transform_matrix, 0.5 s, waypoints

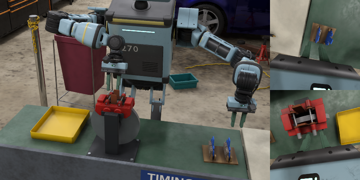R 474 -54 269, 34 0 -94, 0 -100 0, 32. L 508 507 180, -1 -1 -100, 9 -100 1, 26. Base. Camera 1724 270 932, -87 -15 -46, -19 98 2
right matrix: 0.942 -0.002 0.336 0.474 -0.002 -1.000 0.000 -0.054 0.336 -0.001 -0.942 0.269; gripper: 0.032
left matrix: 0.996 0.089 -0.009 0.508 0.089 -0.996 -0.009 0.507 -0.010 0.008 -1.000 0.180; gripper: 0.026
base: 0.000 0.000 0.000

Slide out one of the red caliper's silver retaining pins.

right matrix: 0.941 -0.002 0.338 0.480 -0.002 -1.000 0.001 -0.054 0.338 -0.002 -0.941 0.255
left matrix: 0.996 0.089 -0.010 0.508 0.088 -0.996 -0.009 0.507 -0.011 0.008 -1.000 0.180
